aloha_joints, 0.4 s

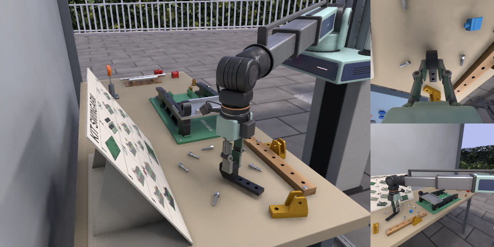R joints -35 87 183 183 0 -86 100, 724 477 853, 0 0 -100, -91 -42 0, 23. Torso joints 642. Base. Camera 1010 989 1237, -28 -86 -43, -95 32 -3
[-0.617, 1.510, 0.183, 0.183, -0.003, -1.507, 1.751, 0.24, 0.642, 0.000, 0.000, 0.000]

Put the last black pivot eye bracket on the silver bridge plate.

[-0.604, 1.545, 0.171, 0.171, -0.002, -1.542, 1.472, 0.00, 0.642, 0.000, 0.000, 0.000]
